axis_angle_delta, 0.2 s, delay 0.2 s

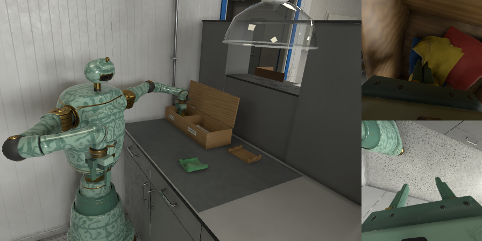R 424 -342 1040, -1 0 -100, 100 -1 -1, 68. L 155 800 951, -17 12 -98, 83 -51 -21, 3. Base. Camera 1119 -976 1644, -44 83 -34, 87 48 5

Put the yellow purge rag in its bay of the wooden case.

right position: 0.0 0.0 0.0
left position: -0.1 0.1 0.0; rotation: 0.60 0.80 -0.11 0.3; gripper: 0.0
base: 0.0 0.0 0.0
